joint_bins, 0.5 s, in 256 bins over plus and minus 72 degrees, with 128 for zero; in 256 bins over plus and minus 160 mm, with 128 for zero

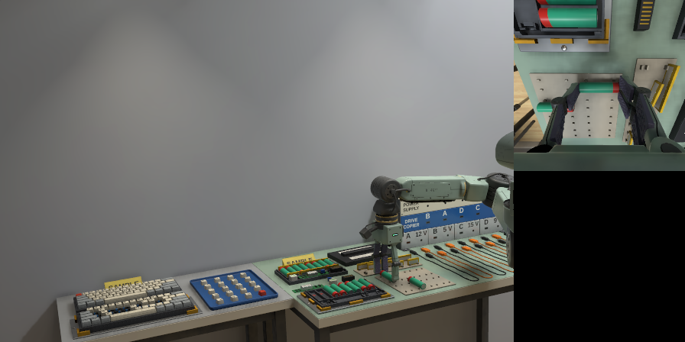R joints 51 98 -79 120 -78 96 -4, 627 72 831, 0 0 -100, 97 -26 0, 64. Torso joints 561. Camera -548 1328 1453, 81 -56 -18, -58 -82 -6

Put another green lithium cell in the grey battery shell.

116 134 132 120 134 130 134 127 128
